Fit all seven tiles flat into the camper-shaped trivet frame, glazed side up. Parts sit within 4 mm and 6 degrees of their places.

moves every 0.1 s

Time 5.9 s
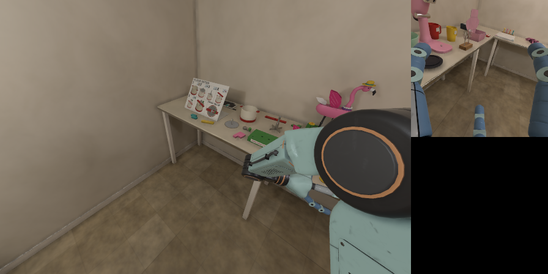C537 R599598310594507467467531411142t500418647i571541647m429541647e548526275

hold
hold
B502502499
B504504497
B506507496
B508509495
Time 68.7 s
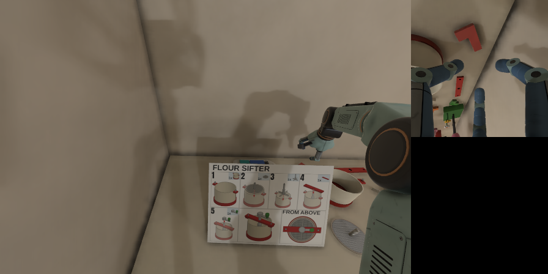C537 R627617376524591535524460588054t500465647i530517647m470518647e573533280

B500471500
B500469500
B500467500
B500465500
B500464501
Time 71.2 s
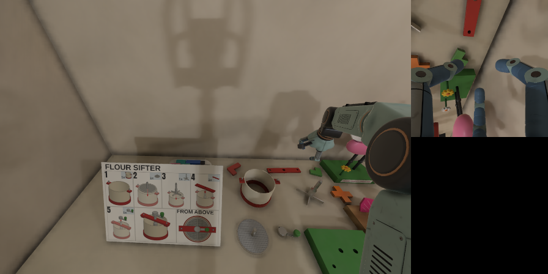C537 R627617376524591535524460588054t500465647i530517647m470518647e573533280

B500483500
B500486500
B500489500
B500491500
B500494500
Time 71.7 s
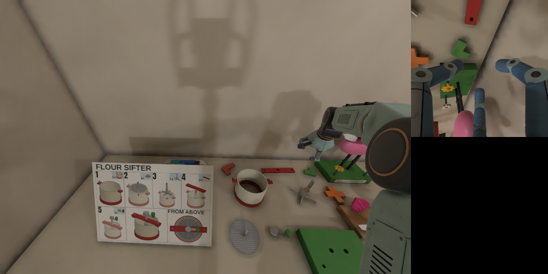C537 R627617376524591535524460588054t500465647i530517647m470518647e573533280

hold
hold
R499501500500501500500
R504507498501505501500
R508515496502510503500
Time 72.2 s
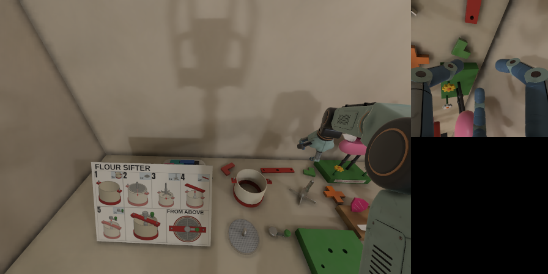C537 R627618376525590535527459587054t500465647i530517647m470518647e573534281

R513525494504517506500
R517533493506523507500
R519537491506525507500
R519535491506525507500
R515528493505519506500
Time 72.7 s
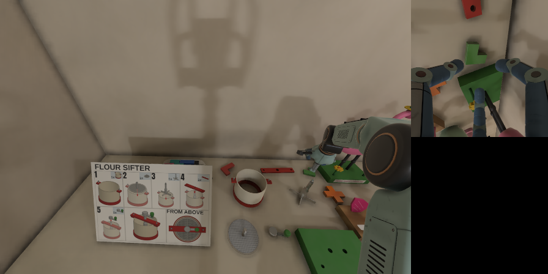C537 R635633372527591533560458568054t500465647i530517647m470518647e579539284

R509517496504512504500
R504508498502506502500
hold
hold
R500500500500500499500
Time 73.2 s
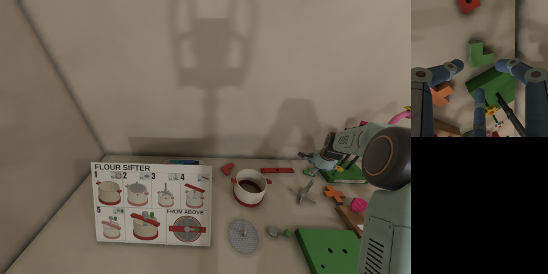C537 R639640370527590533572458555054t500465647i530517647m470518647e580540285

hold
hold
R502504503495500503500
R504509506489500506500
R507514510483501509500
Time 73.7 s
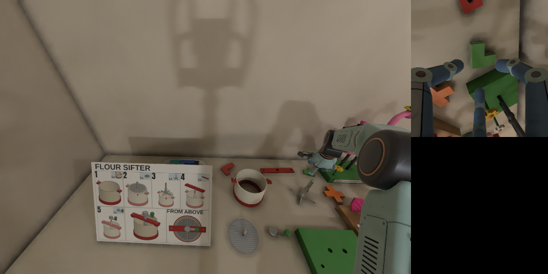C537 R639641371525593528573463557054t500465647i530517647m470518647e583545289

R508517512481501511500
R507519509485500510500
R504519505490500507500
R502516502495500504500
R501512501
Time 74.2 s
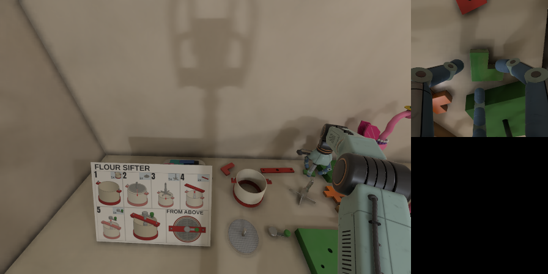C537 R642651374510600502578491562054t500465647i530517647m470518647e592569301

R500507500
hold
hold
hold
Rt500505500i496498500m504497500
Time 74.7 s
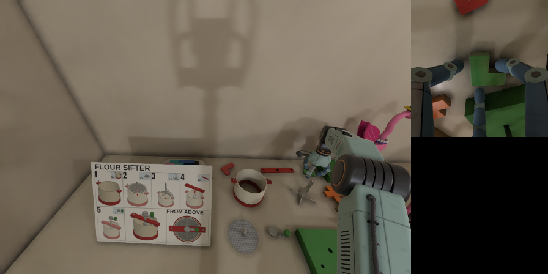C537 R642654375509600502578492562054t500465647i530517647m470518647e592570301

R500500499
Rt500505500i496498500m504497500
Rt500505500i496498500m504498500
Rt500505500i496498500m504498500
Rt500505500i496498500m504498500
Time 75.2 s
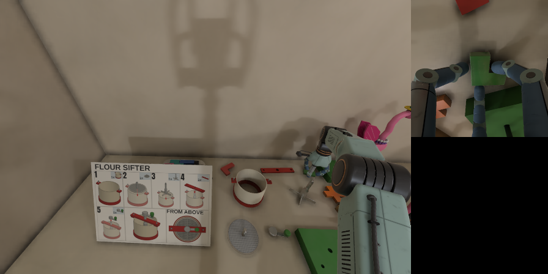C537 R642654374509600502578492562039t500474647i524514647m476514647e592570301

Rt500505500i496498500m504498500
Rt500505500i499500500m501500500
Rt500505500i501500500m500501500
Rt500505500
Rt500502499i495497498m505497498
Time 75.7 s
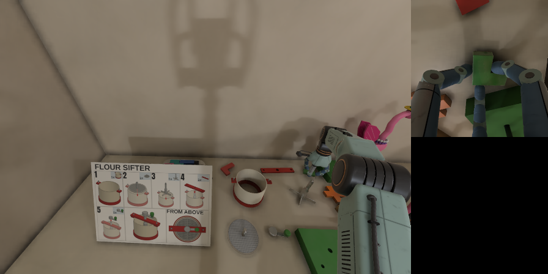C537 R642654374509600502578492562034t500481647i524514647m477514647e592570301

Rt500502498i492495497m507495497
Ri491495497
Rt500504498m507497498
hold
Rm508499498
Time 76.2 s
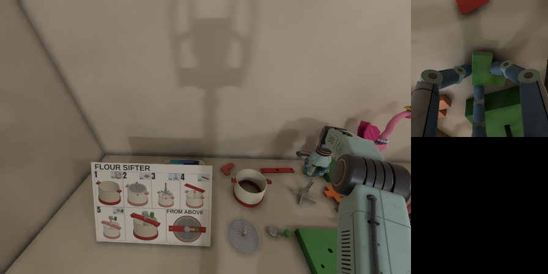C537 R642654374509600502578492562032t500480646i523513646m478512646e592570301

Rt500505498i492496497
hold
Ri491496497m508498497
R500496500i491495497
R500492500m509497497
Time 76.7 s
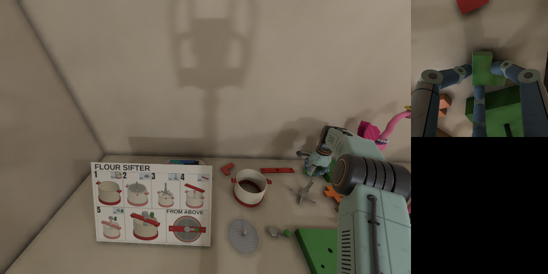C537 R642653374509600502578492562031t500480646i523513646m479512646e592569301

R500484500t500505498
R497479501501500499500i490495496
R481475503506500497500t500506498i489495496m509497497
R463476505512499494500m510497497
R450479507515499494500
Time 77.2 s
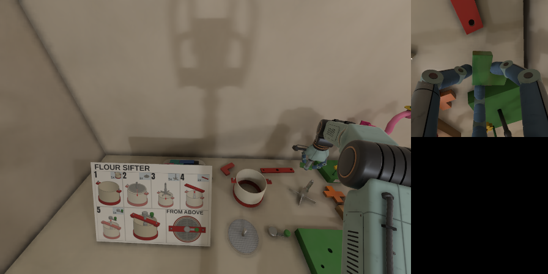C537 R631641376515598514576479561031t500480646i523513647m479513646e585555296

R443484508515499496500
R442489509513499499500
R442490510511499501500
R441490510508499503500
R441491510506498504500
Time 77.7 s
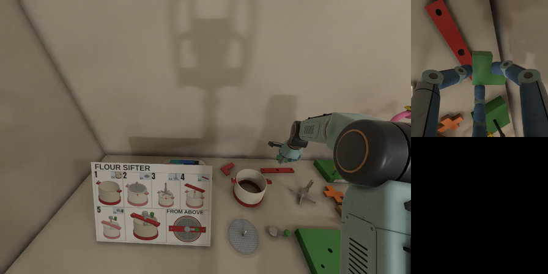C537 R599635382515593534575467557031t500480646i523513647m479513647e568537287

R441492509505497504500
R441493508504497504500
R440495506502496505500i488494495m510497496
R440497504501495505500
R440499501501494504500
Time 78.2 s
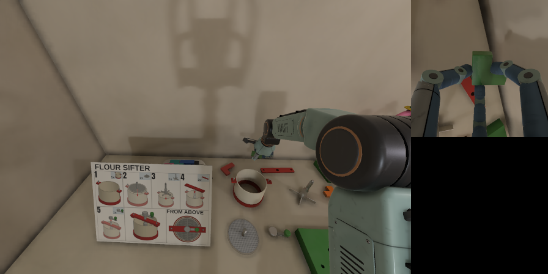C537 R566632386506591540573469560031t500480646i523513646m479513646e557533284

R441502498501493504500
R441504496500492504500i489495496
R440505494499492503500
R442507492498491502500
R442509490497491501500
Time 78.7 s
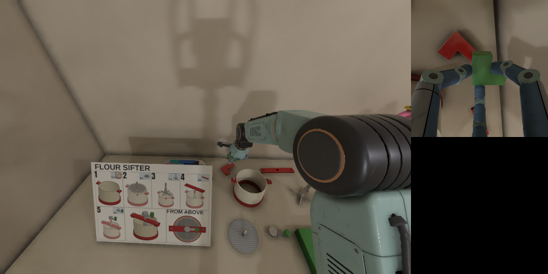C537 R533635383495592539565473571031t500480646i523513646m479513646e547533283

R442509488494491500500
R442508487492490500500
R442508488488491499500
R442508488485492497500
R449510489484494492500
